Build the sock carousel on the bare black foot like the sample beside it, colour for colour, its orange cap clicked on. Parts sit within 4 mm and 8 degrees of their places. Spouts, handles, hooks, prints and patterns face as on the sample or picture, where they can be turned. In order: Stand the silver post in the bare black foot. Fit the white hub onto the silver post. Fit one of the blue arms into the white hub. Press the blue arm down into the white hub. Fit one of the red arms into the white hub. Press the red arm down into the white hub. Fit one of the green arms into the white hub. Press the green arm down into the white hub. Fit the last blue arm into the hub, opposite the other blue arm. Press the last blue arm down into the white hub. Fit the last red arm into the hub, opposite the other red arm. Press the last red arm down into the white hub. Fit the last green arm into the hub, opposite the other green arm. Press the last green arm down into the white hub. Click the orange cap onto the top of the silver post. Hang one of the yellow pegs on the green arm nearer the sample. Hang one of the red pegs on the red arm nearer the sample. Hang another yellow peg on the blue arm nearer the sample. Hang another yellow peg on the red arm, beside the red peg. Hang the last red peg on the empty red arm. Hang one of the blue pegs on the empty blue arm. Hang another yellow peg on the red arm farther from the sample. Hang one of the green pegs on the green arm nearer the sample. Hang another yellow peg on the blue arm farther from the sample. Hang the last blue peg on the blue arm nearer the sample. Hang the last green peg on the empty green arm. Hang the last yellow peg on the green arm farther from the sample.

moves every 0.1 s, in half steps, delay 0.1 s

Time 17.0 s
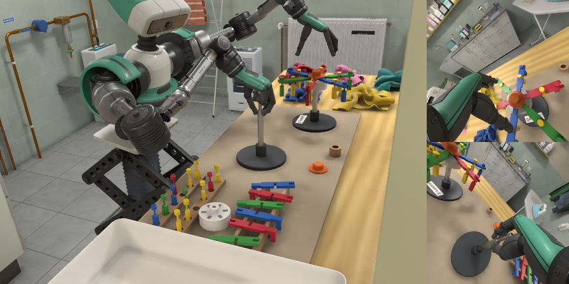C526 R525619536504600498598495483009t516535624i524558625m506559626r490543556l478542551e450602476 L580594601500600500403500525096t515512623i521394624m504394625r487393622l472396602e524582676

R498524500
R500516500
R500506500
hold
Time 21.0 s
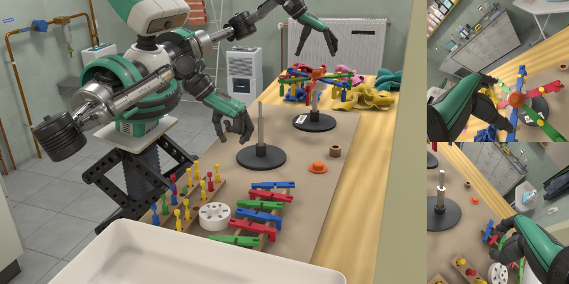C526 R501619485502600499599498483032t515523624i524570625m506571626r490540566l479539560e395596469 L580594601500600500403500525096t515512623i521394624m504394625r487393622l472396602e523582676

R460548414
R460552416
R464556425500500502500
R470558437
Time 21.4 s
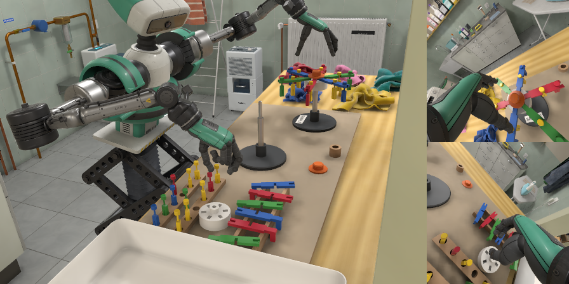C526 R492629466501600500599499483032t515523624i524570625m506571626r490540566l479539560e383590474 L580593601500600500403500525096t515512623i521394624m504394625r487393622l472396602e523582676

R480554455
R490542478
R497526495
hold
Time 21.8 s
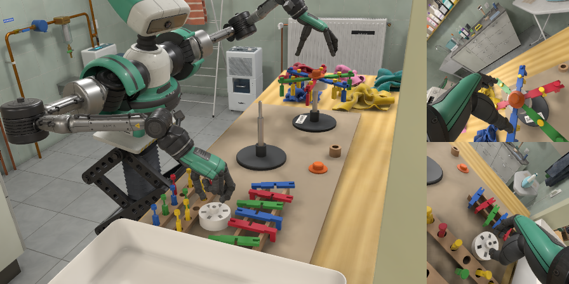C526 R488640458500600500599500483032t515523624i524570625m506571626r490540566l479539560e381589475 L580593601500600500403500525096t515512623i521394624m504394625r487393622l472396602e524582676

hold
hold
hold
R500500500502500500500
hold
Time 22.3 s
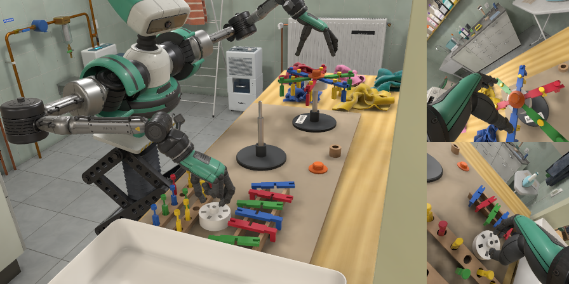C526 R488641459500600500599500483032t515523624i524570625m506571626r490540566l479539560e381589475 L580593601500600500403500525096t515512623i521394624m504394625r487393622l472396602e524582676

hold
hold
R500508502500502500500
R502516502502502500500
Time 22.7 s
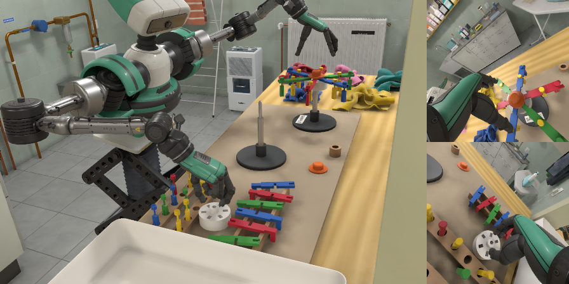C526 R488641459500600501599500483032t515523624i524570625m506571626r490540566l479539560e381589475 L580593601500600500403500525096t515512623i521394624m504394625r487393622l472396602e524582676

R502518502
R500518502
R500516502
R500514500
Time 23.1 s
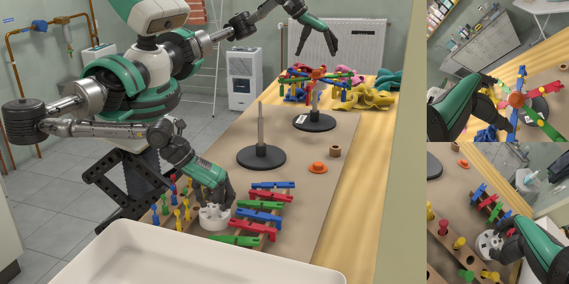C526 R489645459500600502598500482032t515523624i524570625m506571626r490540566l479539560e381590475 L580593601500600500403500525096t515512623i521394624m504394625r487393622l472396602e524582676

R500508500
hold
hold
Rt500504501i500494500m500494500
hold
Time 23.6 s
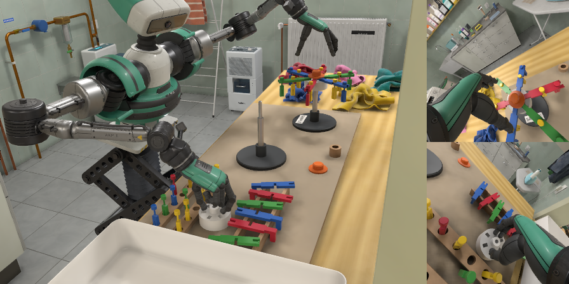C526 R489646459500600502598500482030t515524624i524569626m506569626r490540566l479539560e382590475 L580593601500600500403500525096t515512623i521394624m504394625r487393622l472396602e524582676

Rt500504500i499494500m500494500
Rt500506500i499494500m500494500
Ri500494500m500494500
Rt499505500i500494500m500494500
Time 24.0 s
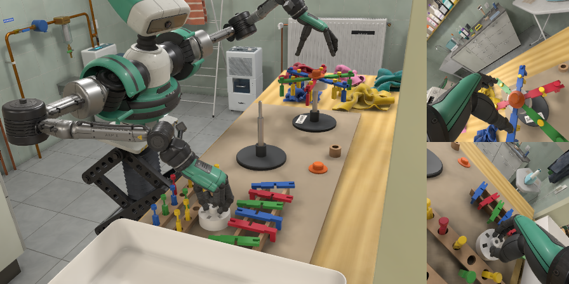C526 R489646459500600502598500482018t516529625i524562626m506562626r490540566l479539560e382590475 L580593601500600500403500525096t515512623i521394624m504394625r487393622l472396602e524582676

Rt500503499i500498499m500498499
Rt500508497i499497498m500497497r500500498l500500498
Rt501512496i499496498m500496497r500500497
Rr500500497l501500497
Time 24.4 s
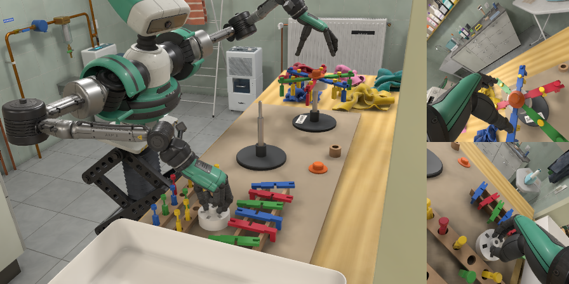C526 R489647459500600502598500482016t515530624i524561625m506561625r490540564l478540558e382590475 L580593601500600500403500525096t515512623i521394624m504394625r487393622l472396602e524582676

Rm500494498r500500497
Ri499495499r500500497l501501498
Rr500500497l500500498
hold
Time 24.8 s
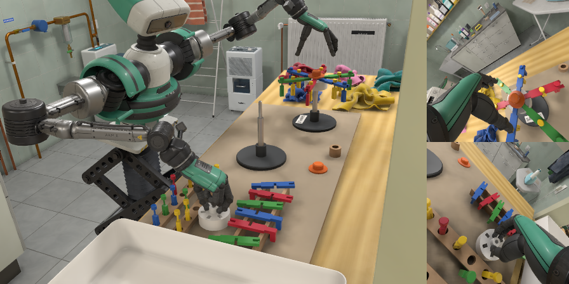C526 R489646459500600502598500482015t515530624i524561626m506561625r490540561l479540555e382590475 L580593601500600500403500525096t515512623i521394624m504394625r487393622l472396602e524582676

Rr500500497l500500498
R500492500e498508500
R500476500i499495498r500501498l500501498
R504458511
R511446527
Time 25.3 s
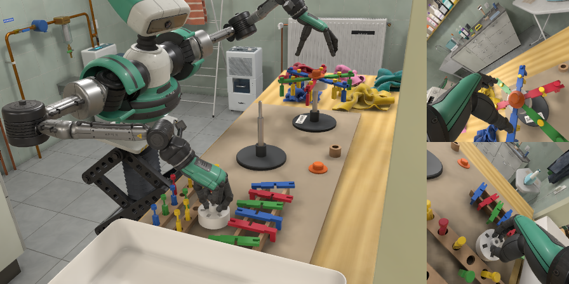C526 R489643459500600502598500482015t515530624i524561625m506561625r490540558l478541553e381591475 L580593601500600500403500525096t515512623i521394624m504394625r487393622l472396602e524582676

R520436545500498500500r500501499l500501498
R527430558
R531430568500498500500
R533432570500498500500r499501499
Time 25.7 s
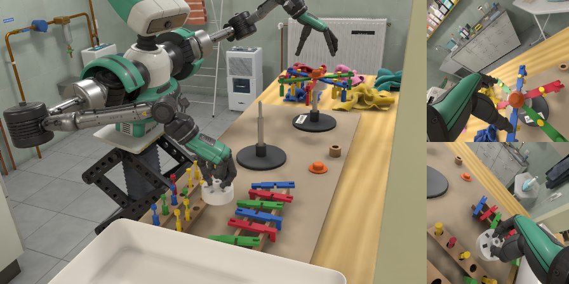C526 R493629470500600501599500483015t515530624i524561625m506561625r490541557l478542551e387593472 L580593601500600500403500525096t515512623i521394624m504394625r487393622l472396602e524582676

R534436572
R536438575500498500500
R536440577
R538442577500498500500
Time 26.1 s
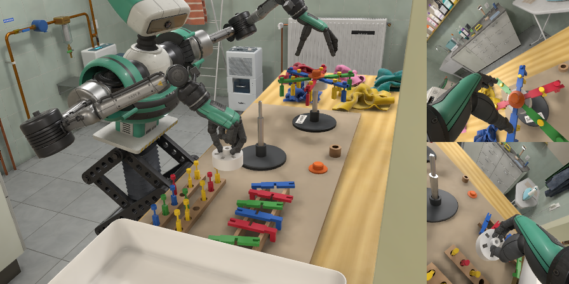C526 R501616485500600501599500485015t515530624i524561625m506561625r490542556l478542551e402597468 L580593601500600500403500525096t515512623i521394624m504394625r487393622l472396602e524582676

R538444577500496500500
R537446579
R537448581500498500500e601486506
R537448581500498500500e597476514
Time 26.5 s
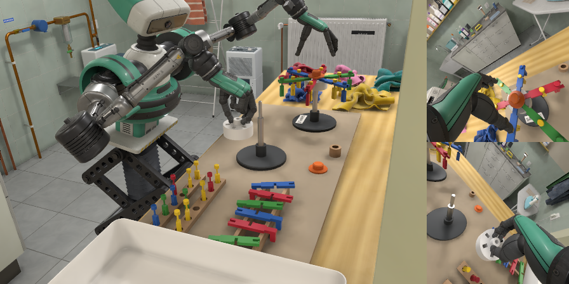C526 R509604502500600501599500487015t515530624i524561625m506561625r490542556l478542551e424597467 L580593601500600500403500525096t515512623i521394624m504394625r487393622l472396602e524582676

R539452581500498500500
R540454584500498500500
R538462585500496500500
R538472583
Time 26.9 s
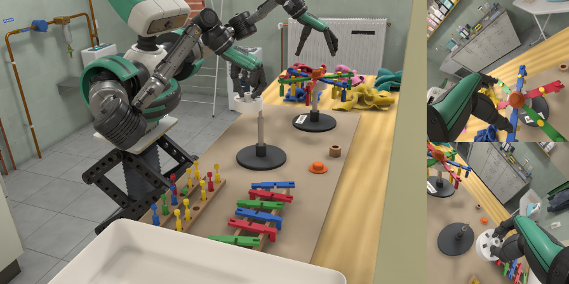C526 R518593520500600501599500488015t515530624i524561625m506561625r490542556l478542551e445591473 L580593601500600500403500525096t515512623i521394624m504394625r487393622l472396602e524582676

R534488572
R525508556500498498500
R516524534
R505530515
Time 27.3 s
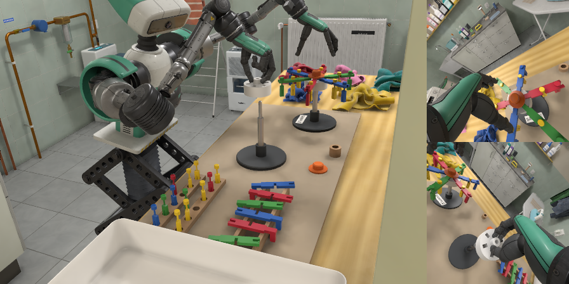C526 R524593534500600500599500490015t515530624i524561625m506561625r490542556l478542551e455589479 L580594601500600500403500525096t515512623i521394624m504394625r487393622l472396602e524582676

R501522504
R500510500500500500500
hold
Rt502510498r500501499
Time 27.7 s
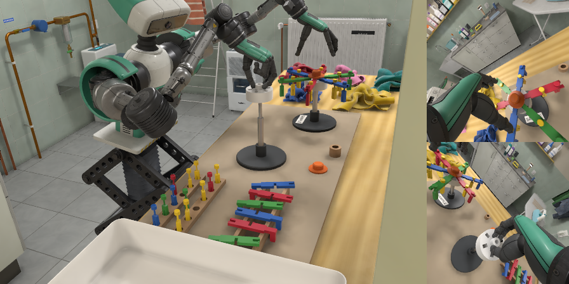C526 R525597535500600501599500490015t515530624i524561625m506561625r490542556l478542551e455591479 L580593601500600500403500525096t515512623i521394624m504394625r487393622l472396602e524582676

hold
hold
hold
hold
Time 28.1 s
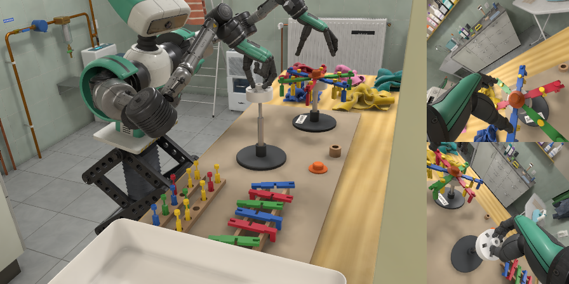C526 R525597535500600501599500490015t516530625i524560625m506561625r490543556l478542551e455591479 L580593601500600500403500525096t515512623i521394624m504394625r487393622l472396602e524582676

R500506498
R500514498500500498500
R500516498e491504494
R500516500
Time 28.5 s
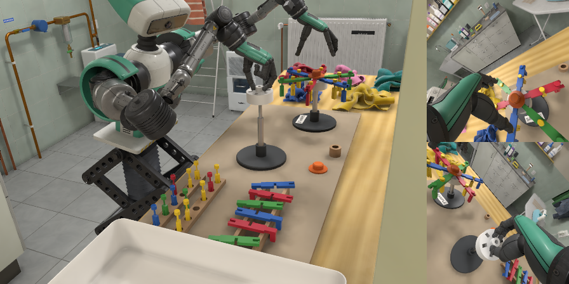C526 R525599535501600501599499490015t516530625i524560625m506561625r490543556l478542551e454592478 L580594601500600500403500525096t515512623i521394624m504394625r487393622l472396602e524582676

R500518500
R500526500
R500530500
R500532500
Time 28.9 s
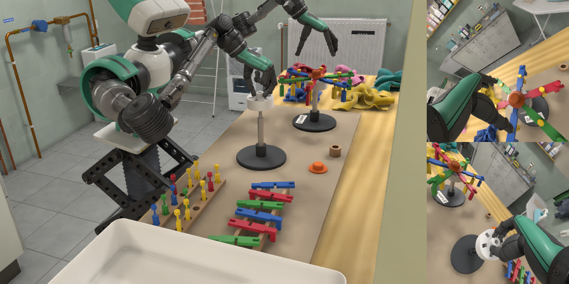C526 R525604535501600501599499490015t516530625i524560625m506561625r490543556l478542551e453595477 L580593601500600500403500525096t515512623i521394624m504394625r487393622l472396602e524582676

R498532500
R498530500t500511497m500495498
R500524502
R500516502
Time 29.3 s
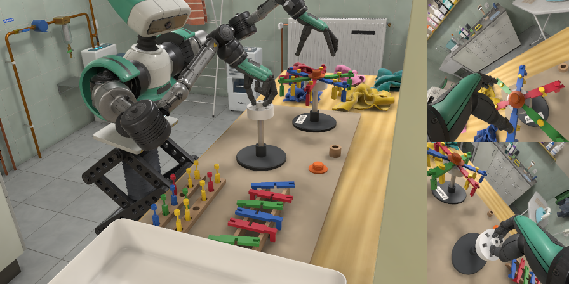C526 R525611535501600501599499490015t516530625i524560625m506561625r490543556l478542551e451598476 L580593601500600500403500525096t515512623i521394624m504394625r487393622l472396602e524582676

R500508500
hold
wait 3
Rt500505499i500497499m500498499
Rt500499500i500499500m500499500
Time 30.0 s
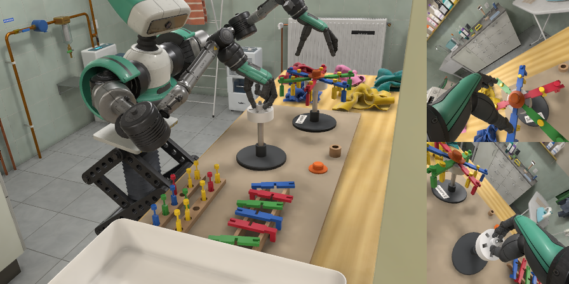C526 R525612535501600501599499490015t516530624i524561625m506561625r490543556l478542551e451599476 L580593601500600500403500525096t515512623i521394624m504394625r487393622l472396602e524582676

Ri500501500m500501500
R500502500t500499500i500502500m500502500
Rt500499500i500503500m500503500
Rt500497500i500503500m500503500
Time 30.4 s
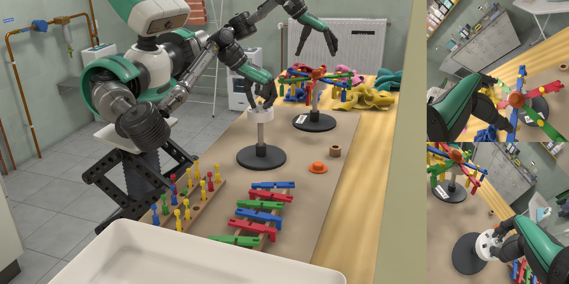C526 R525612535501600501599499490019t516528625i524562625m506563626r490543556l478542551e451599476 L580593601500600500403500525096t515512623i521394624m504394625r487393622l472396602e524582676

Rt500492500i500508500m500508500r500499504l500499503
Rt499492500r500499503
Rt499492500m500506500r500498506l501498506
Rm500504500r500499504l501499503
